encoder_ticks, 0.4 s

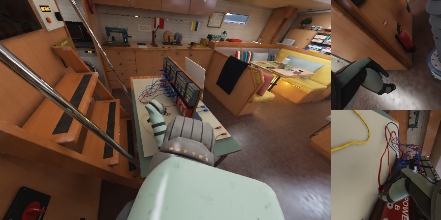R joints 5 6 52 122 0 -107 19, 175 -616 900, -56 -32 -76, 50 -87 0, 3, tips 10 26 105, 16 45 106, 6 38 53. L joints -27 31 -23 75 5 3 16, 130 339 538, 0 0 -100, -99 17 0, 13, tips 13 -21 105, 13 -57 105, 5 -37 62. Torso joints 280. Base. Head -72 40. Camera 61 -81 1416, 17 -73 -66, -95 -30 8
2100,2114,2645,3433,2046,836,2266,3,10,26,105,16,45,106,6,38,53,1741,2397,1782,2896,2110,2083,2235,13,13,-21,105,13,-57,105,5,-37,62,280,0,0,2048,1224,2506

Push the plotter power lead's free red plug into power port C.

2016,2090,2685,3523,2158,858,2186,0,13,37,102,15,34,102,6,38,53,1741,2397,1782,2896,2110,2083,2235,13,13,-21,105,13,-57,105,5,-37,63,280,0,0,2048,1224,2506
